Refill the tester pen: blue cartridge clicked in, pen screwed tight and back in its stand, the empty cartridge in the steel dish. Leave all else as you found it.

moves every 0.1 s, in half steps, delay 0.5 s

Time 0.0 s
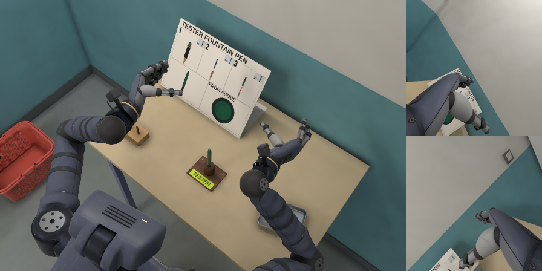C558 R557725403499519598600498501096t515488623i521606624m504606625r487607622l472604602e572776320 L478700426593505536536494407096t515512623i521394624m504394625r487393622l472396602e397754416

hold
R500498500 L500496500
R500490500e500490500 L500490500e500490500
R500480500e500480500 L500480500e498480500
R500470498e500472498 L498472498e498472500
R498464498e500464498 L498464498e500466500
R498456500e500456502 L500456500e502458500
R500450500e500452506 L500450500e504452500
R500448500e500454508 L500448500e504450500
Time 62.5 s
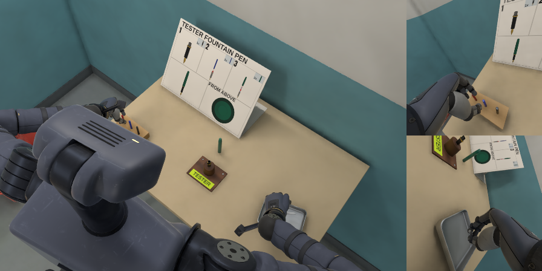C558 R563799365545589503494499600000t515539624i525554625m507553625r490542556l478541551e585712286 L427788455534594506518500402011t515471624i515435625m506457574r490460566l478461559e349710394

R502540500t502510497i498494498m499495498 L514536503
R500538500t502508497i499495498m499497498 L512532501
R500528500t502508498m499497499 L508524500
R498514500t501508498
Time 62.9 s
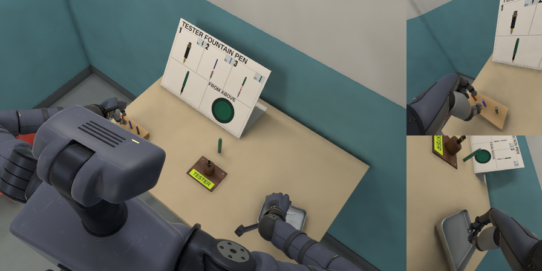C558 R563801365545589503494500600000t515539624i525554625m507553625r490543556l478541551e584712286 L428790455534594506518500402011t515471624i515435625m506457574r490460566l478461559e350711394

Ri499495498m500498499r500500501
L500500500
Rt501506498i499497499 Lt500497501i500504500
Rt500502500i499499500m500499500r500500499 Li500505500
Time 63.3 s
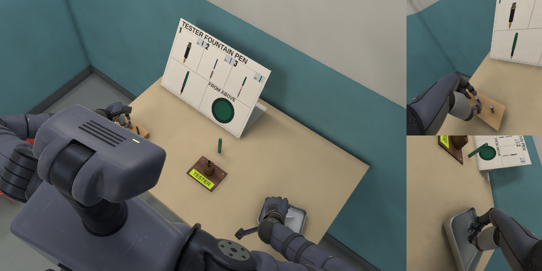C558 R563809366545589503494500600001t516538624i524555625m506553625r489543556l478541551e583717287 L430797456534594506518500402011t515471624i515435625m506457574r490460566l478461559e353717394

Rt500499500i500501500m500501500 Lt500496500i500505500
Rt500498500i500502500m500502500 Lt500495500i500505500
Rt500497500i500503500m500503500 Lt500495500i501505500
Rt500496500i500504500m500504500 Lt500495500i501505500
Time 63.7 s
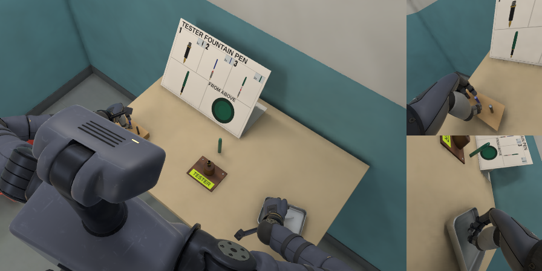C558 R563810365545589503494500600001t515538625i524555625m506554625r490543557l478541551e582718288 L431798456534594506518500402010t515471624i515436625m506457574r490460566l478461559e354718394

Rt500494500i500506500m500508500r500500503l500500503 Lt500495500i501506500
Rr500499504l500499503 Lt500495500
Rr500498507l501498506 Lt500496498i500504498
Rr500499504 Lt501492496i501508496m500500497r500500497l500499498
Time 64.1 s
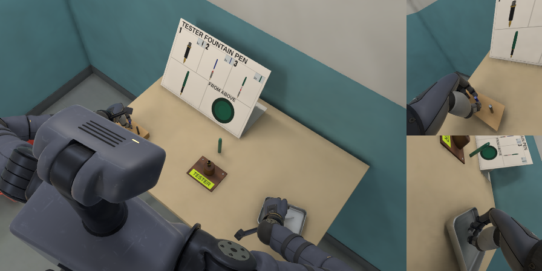C558 R563810365545589503494500600005t515536625i524557626m506555625r490543556l478541551e582718288 L431798456534594506518500402001t515465625i516442626m506457574r490460566l478461559e354718394

Rr500501503l500500503 Lt501489496i502510496l501499497
Rr500500502l500500502 Lt501490497m500500497r500500497
Rr500500502 Lm500500497r500500497l501499498
Li501510496m500500497r500500497l500500498
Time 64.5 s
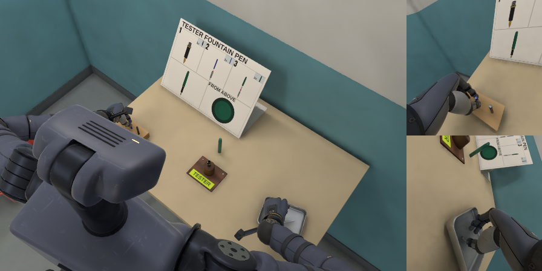C558 R563810365545589503494499600018t515530625i524563626m506563625r490541560l478540555e582718288 L431798456534594506518500402000t515463625i516445626m506457574r490460566l478461559e354718394

Rr500500501l501500501 Lm500500497l500500498
Rr500499501 Lm500500497r500500497l500500498
R500498500t500498500i500503500m500502500 L500498500
R500474500t500496500i500504500m500504500r500499501e508482498 L500484500m500500497r500499497l500499498
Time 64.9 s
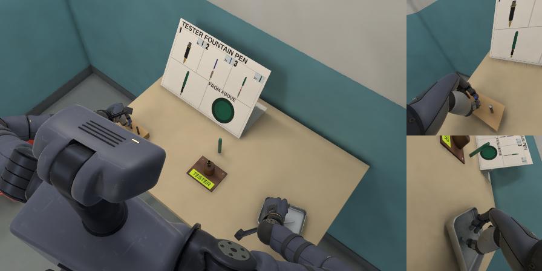C558 R563810365545589503494500600018t515530625i524563626m506563625r490541564l478539558e582718288 L430798456534594506518500402000t515462624i517445626m506457570r490460563l479460556e354718394

R500446502500500502500e514466493 L500470500
R493432518497498518500e518454493 L500458500m500500497r500499498l500499498
R486430539496496534500e520450501 L502452498
R474434561498492536500e517458521 L517446491500504492500
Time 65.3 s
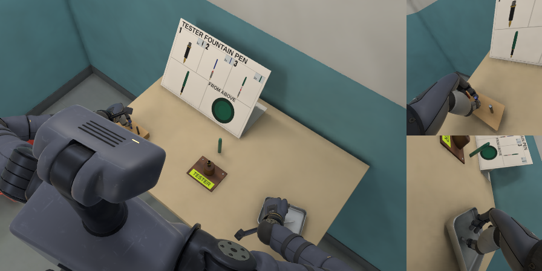C558 R563810365545589503494500600019t515530625i524564626m506564625r490541565l479539559e582718288 L431798456534594506518500402000t515463624i516445625m506456567r490460559l479460554e354718394

R466442574496490532500 L537444482501506484500m500499499r499499499l500499499
R459448582497486526500 L560452469501504480500e502494504
R453454583497484522500 L579462456503504480500
R451464581497480518500 L589474449503504484500
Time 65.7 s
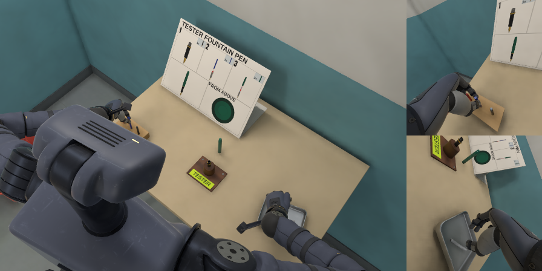C558 R562798368537593503493500600026t515526625i524567626m506567625r490540566l479539559e585711287 L430791456534594507518500402000t515463624i516445625m506456564r490459557l478459552e353715394

R449468583497476514500 L591484443501504486500
R447472585497474512500 L590492441501504486500
R443476585497470512500 L588498439501502486500e548556503
R441482583496466508500 L588504437501502486500e554558499
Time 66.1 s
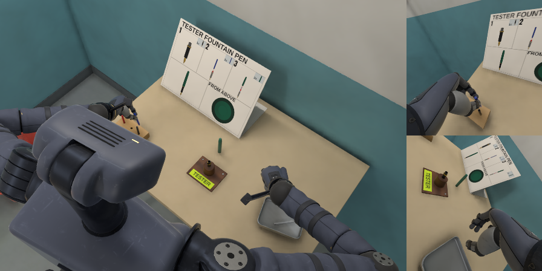C558 R553786384515599502484500599026t515526625i524567626m506567625r490540566l479539559e587704295 L441780450545589506515500401000t515463624i516445625m506455563r490458556l478458551e351711395

R441488583498462506500 L588506437503504486500e558562493
R441494581498456504500 L586510435501504488500e561564485
R442498575498450504500 L584510435501502488500e565562482
R446504567500446502500 L582508437501502488500e563554480
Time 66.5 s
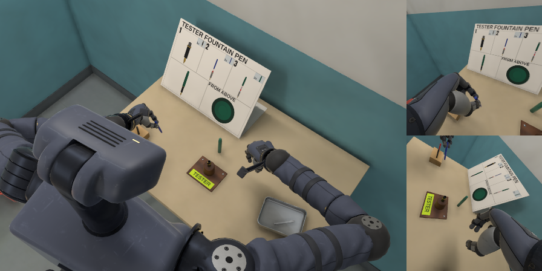C558 R541780403504600501466500594026t515526625i524567626m506567625r490540566l479539559e585700314 L461776438554584506512500401000t515463624i516445625m506455563r490458556l478458551e358721395

R451512555500444502500 L575506442501502488500e559546477
R464516540502448500500 L561502455501502490500e549536481
R474518527502452500500 L546500467500502492500e537526486
R487516515502460500500 L525498481
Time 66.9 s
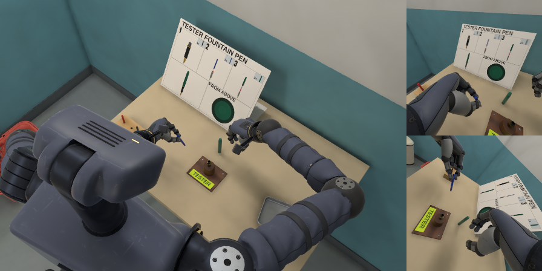C558 R526777423500600499435501576026t515526625i524567626m506567625r490540566l479539559e573699339 L483778422563577506510500400000t515463624i516445625m506455563r490458556l478458551e374738393

R494514508502468498500 L508498492500502498500
R498518502502480498500 L500500498
R498518500
R502514498
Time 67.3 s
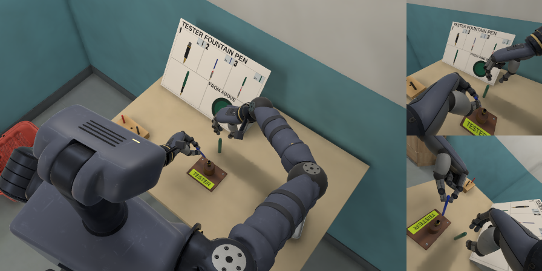C558 R518780432500600499413500548026t515526625i524567626m506567625r490540566l479539559e561707350 L496778413568573505508499400000t515463624i516445625m506455563r490458556l478458551e384745390

R502506500
hold
hold
L498508502502498498500
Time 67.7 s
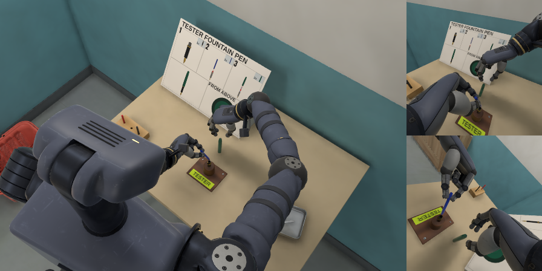C558 R517784433500600500404500530026t515526625i524567626m506567625r490540566l479539559e551711356 L498778412569572505507499400000t515463624i516445625m506455563r490458556l478458551e386747389

L498516502502498496500
L500516500500498496500
L500510500
L500506498
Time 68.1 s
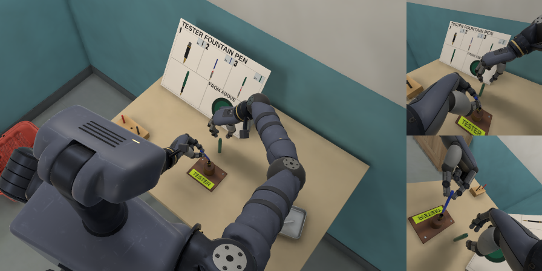C558 R517785433500600500405500530026t515526625i524567626m506567625r490540566l479539559e550712356 L498778411569572505507499400000t515463624i516445625m506455563r490458556l478458551e386747389

L498506500
hold
hold
L500500500500500502500
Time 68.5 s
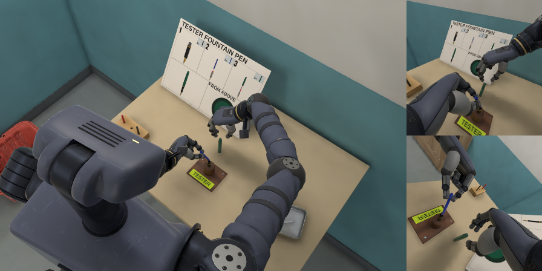C558 R517785433500600500405500530026t515526625i524567626m506567625r490540566l479539559e550712356 L498781412571570506509500400000t515463624i516445625m506455563r490458556l478458551e386748387

L502500500500500506500
L508496500499500514500
L516494501499500524500
L522494501498500532500e559496525
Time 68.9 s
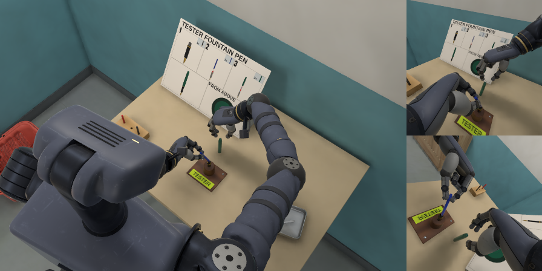C558 R517785433500600500405500530026t515526625i524567626m506567625r490540566l479539559e550712356 L498782412571570506509500400000t515463624i516445625m506455563r490458556l478458551e386748387

L522496501498500532500e563494526
L514498501499500520500t502490497r500499500
hold
hold
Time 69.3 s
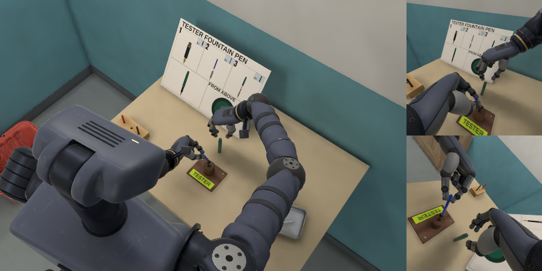C558 R517785433500600500405500530026t515526625i524567626m506567625r490540566l479539559e550712356 L499782412565576506509500400000t515463624i516445625m506455563r490458556l478458551e388748388

hold
L508498498499502514500
L518500499498502526500
L518502499499500524500
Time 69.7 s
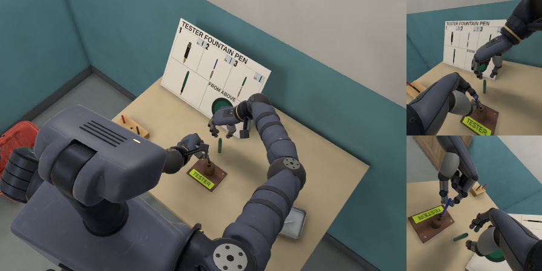C558 R517785433500600500405500530026t515526625i524567626m506567625r490540566l479539559e550712356 L502781412551586505509501400000t515463624i516445625m506455563r490457556l478458551e399747392

L512506501499500516500
L504506500500500508500
L500508500t501492498i501507498
L498506500t500497499i500502499
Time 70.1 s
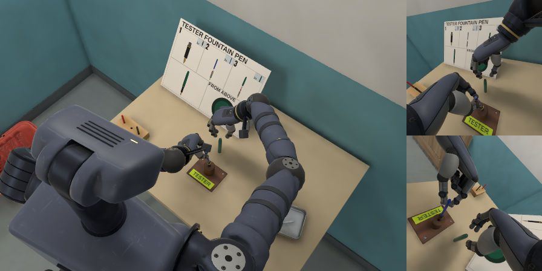C558 R516785433500600500405500530026t515526625i524567626m506567625r490540566l479539559e550712356 L502781412545589504508501400000t515463624i516445625m506455563r490457556l478458551e401747393

Lt500501500i500499500
Lt500502500i500498500
Lt500503500i500497500
Lt500504500i499496500
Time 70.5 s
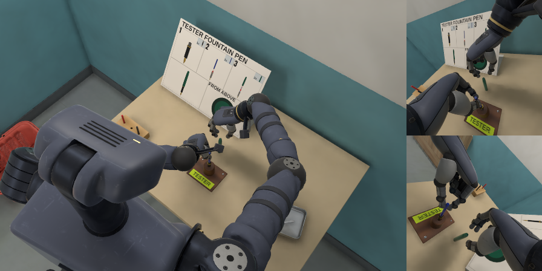C558 R517785433500600500405500530026t515526625i524567626m506567625r490540566l479539559e550712356 L504783412535593504508501400000t515463624i516445625m506455563r490457556l478458551e409747394

Lt500504500i499495500m500501505r500501502l500502503
Lm500501504r500502506l501503505
Lm500501508r500501504l501503505
Lr500501503l501501505
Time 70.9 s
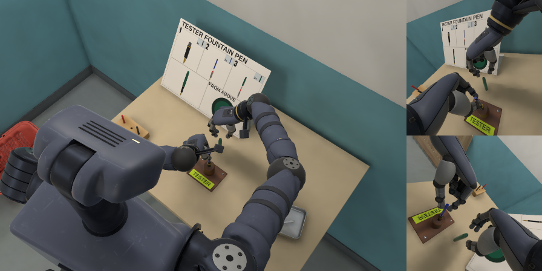C558 R517785433500600500405500530026t515526625i524567626m506567625r490540566l479539559e550712356 L504783412535593504508501400000t515465624i516443626m506455563r490457556l478458551e409747393

L500498500m500499504r500500502
L500490500m500500502l500500503
L500482500500500502500m500500502r500500502
L500478500498500502500r500500502
